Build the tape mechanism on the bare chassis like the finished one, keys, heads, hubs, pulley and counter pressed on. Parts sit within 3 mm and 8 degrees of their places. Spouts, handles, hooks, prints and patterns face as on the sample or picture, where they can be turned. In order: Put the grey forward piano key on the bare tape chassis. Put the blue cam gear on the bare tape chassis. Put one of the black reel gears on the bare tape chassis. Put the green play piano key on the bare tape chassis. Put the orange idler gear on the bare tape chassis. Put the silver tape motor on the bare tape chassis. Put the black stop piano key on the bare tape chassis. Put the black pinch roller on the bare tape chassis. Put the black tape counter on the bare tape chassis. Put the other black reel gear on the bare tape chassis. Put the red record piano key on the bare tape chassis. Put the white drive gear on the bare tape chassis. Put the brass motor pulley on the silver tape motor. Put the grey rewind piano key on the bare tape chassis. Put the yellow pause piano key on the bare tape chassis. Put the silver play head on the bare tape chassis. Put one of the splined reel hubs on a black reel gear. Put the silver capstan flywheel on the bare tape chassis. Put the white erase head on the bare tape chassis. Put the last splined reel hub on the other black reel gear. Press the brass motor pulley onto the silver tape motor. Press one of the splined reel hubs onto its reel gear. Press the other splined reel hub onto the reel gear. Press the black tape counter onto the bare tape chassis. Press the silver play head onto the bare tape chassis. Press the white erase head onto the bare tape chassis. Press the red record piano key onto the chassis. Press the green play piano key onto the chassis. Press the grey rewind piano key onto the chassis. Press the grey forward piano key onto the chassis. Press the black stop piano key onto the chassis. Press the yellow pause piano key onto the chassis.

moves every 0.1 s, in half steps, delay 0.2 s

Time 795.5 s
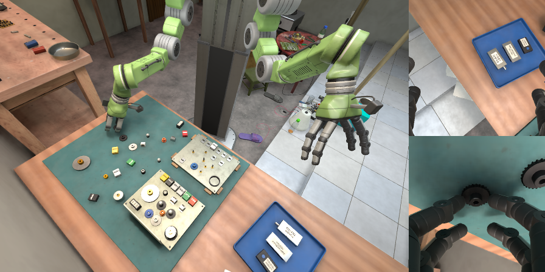C553 R422663382458591492519500402020t518483646i518518646m482517647r482483647e473617459 L596601316515577438403500477126t518574647i518426647m482426647r482574647e577605412

Rt500504500i500496500m500495500r500505500
R499500503t500499500i500501500m500495500r500505500
Rt500505498i500491497m500492497r500507497
Rt500512495i500482492m500485492r500514492
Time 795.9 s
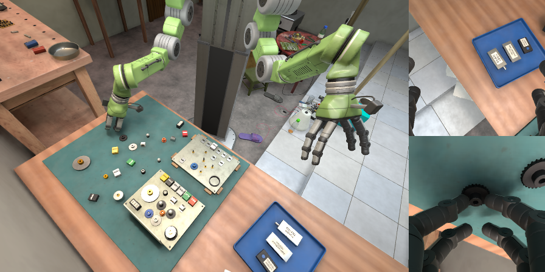C553 R422662382458591491519500402015t518485647i518516647m482511647r482488647e473617459 L596601316515577438403500477126t518574647i518426647m482426647r482574647e577605412

Rt500517492i500475488m500479488r500520488
Rm500483490r500517491
R503492501
R506476500500498500500
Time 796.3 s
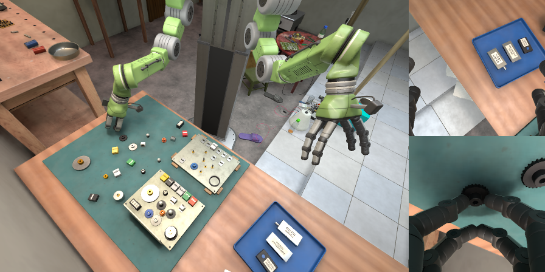C553 R422662382458591491519500402015t518485647i518516647m482505644r482494643e473617459 L596601316515577438403500477126t518574647i518426647m482426647r482574647e577605412

R524462489500492500500
R553460477500486500500t500512495i500482492m500491495r500509496
R580468467500482500500t500508497i500488496m500497499r500503499
R593476462500480500500
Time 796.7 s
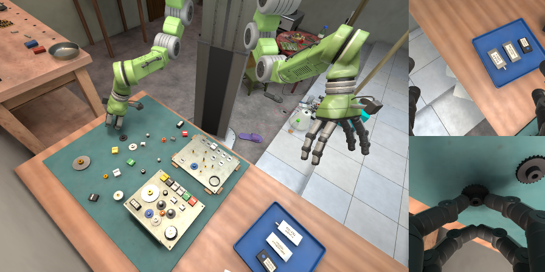C553 R425657380459591490523500403015t518485646i518516647m482505644r482494643e474615459 L596601316515577438403500477126t518574647i518426647m482426647r482574647e577605412

R598486458501480497500t501510496i500486494m500494497r500506497
R598490458501480497500i500484494m500492496r500507497
R600494458499478498500t500512495i500482492m500490495r500510495
R598494458500478500500t500514494i500479491m500488494r500512494
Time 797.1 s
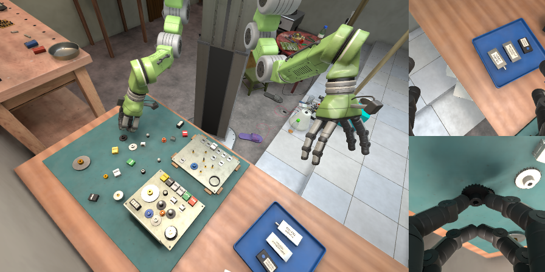C553 R444653372461591485536500407015t518485646i518516647m482506644r482494644e478613455 L596601316515577438403500477126t518574647i518426647m482426647r482574647e577605412

R598494458499478498500t500515494i500478490m500487493r500513494
R600494458499478498500t500516493i500476489m500484492r500515493
R600494458499478498500t500514494i500479491m500488494r500511495
R600494458499478498500t500515493i500477489m500486493r500513493
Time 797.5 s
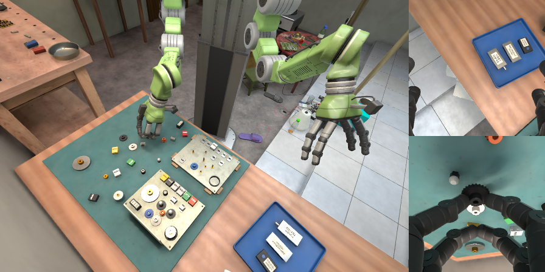C553 R465652363463591479550500413015t518485647i518516647m482505644r482494643e482612450 L596601316515577438403500477126t518574647i518426647m482426647r482574647e577605412

R598494458499478498500t500517492i500475488m500484491r500516492
R598494460499478498500
R598492458497480499500
R598494458497480499500
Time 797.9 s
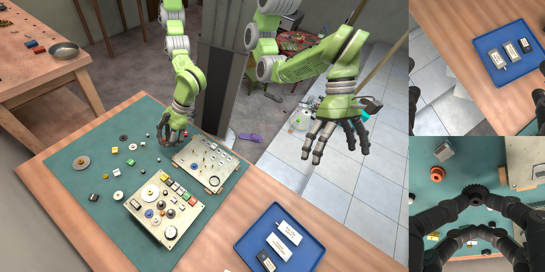C553 R486651353467591474563501422015t518485646i518516647m482505644r482495643e489609442 L596601316515577438403500477126t518574647i518426647m482426647r482574647e577605412

R595494462499478498500
R589494464499480498500
R569498473499484498500
R543506484499490498500
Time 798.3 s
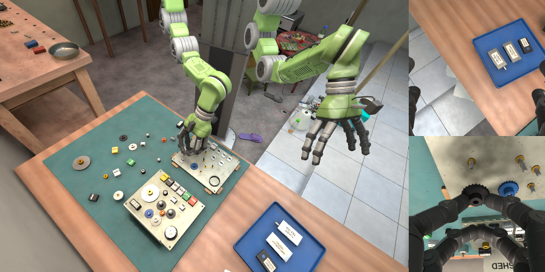C553 R506650344471591469574500432015t518485646i518516647m482505644r482495643e497605434 L596601316515577438403500477126t518574647i518426647m482426647r482574647e577605412

R517508494
R504504501t500512495i500482492m500490496r500509496
Rt500508497i500488495m500496499r500503499
hold
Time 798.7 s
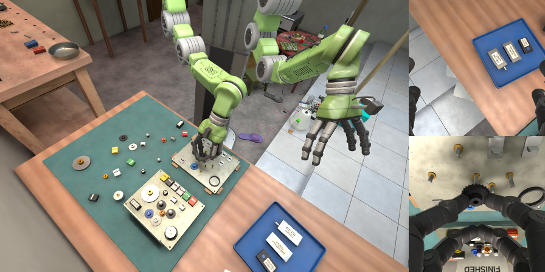C553 R514651341473591468577500437015t518485646i518516647m482505644r482495644e500604431 L596601316515577438403500477126t518574647i518426647m482426647r482574647e577605412

hold
hold
R499502503498500501500
R499506503
R499508503
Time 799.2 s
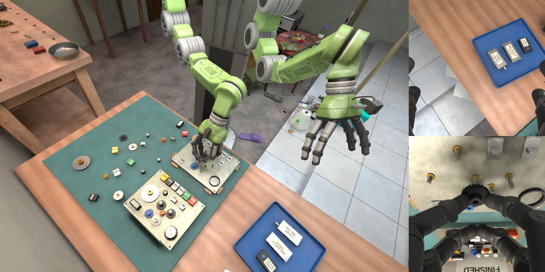C553 R514652341474591467577500437015t518485647i518516647m482506645r482494644e500604431 L596601316514577438403500477126t518574647i518426647m482426647r482574647e577605412

R499506503
R499508503
R499508503
Rt501509496i500486494m500493496r500506497
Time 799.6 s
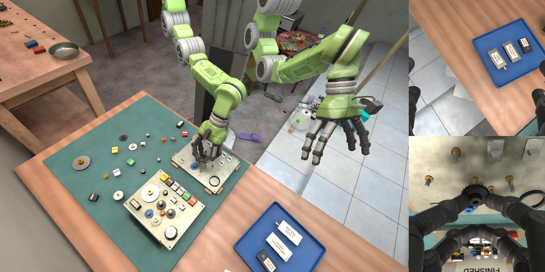C553 R514653341473591467577499437015t518485647i518516647m482506645r482494644e500604432 L596601316514577438403500477126t518574647i518426647m482426647r482574647e577605412

R497508503t501511495i500483493m500490495r500509496
Rt501513495i500481492m500488494r500511495
Rt500515494i500478490m500487493r500513493
Rt500517492i500475488m500483491r500516491
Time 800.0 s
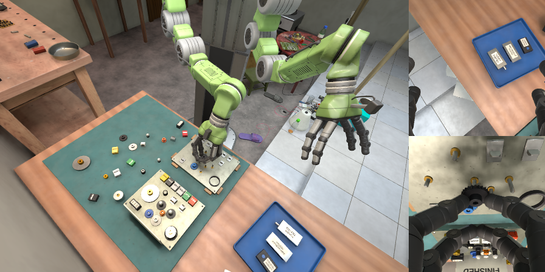C553 R514653340474590467577499437015t518485646i518516647m482506644r482494644e500604432 L596601316514577438403500477126t518574647i518426647m482426647r482574647e577605412

R498500505
R498492505501500502500
R499490503
hold
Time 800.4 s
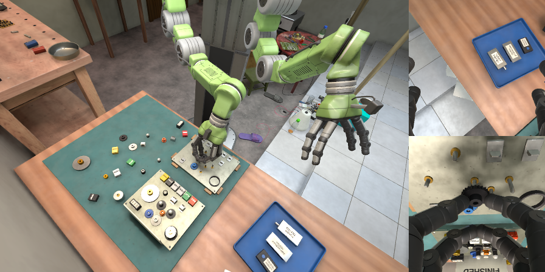C553 R514653341473591467577500437015t518485646i518516647m482505644r482495644e500604432 L596601316514577438403500477126t518574647i518426647m482426647r482574647e577605412

hold
hold
hold
R499498504495500504500
R502498506490500508500
